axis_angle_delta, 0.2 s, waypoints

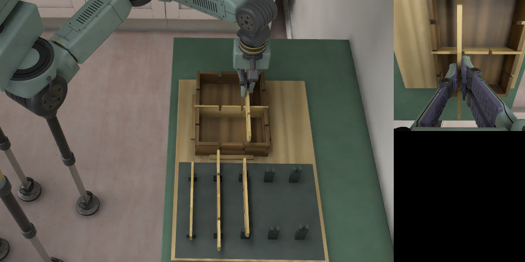R 700 204 132, 0 0 -100, -96 -27 0, 4. Camera 821 -640 1147, -16 55 -82, 96 29 0

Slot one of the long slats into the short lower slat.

position: -1.1 1.3 -0.8; rotation: 0.10 0.99 -0.09 0.3; gripper: 0.0
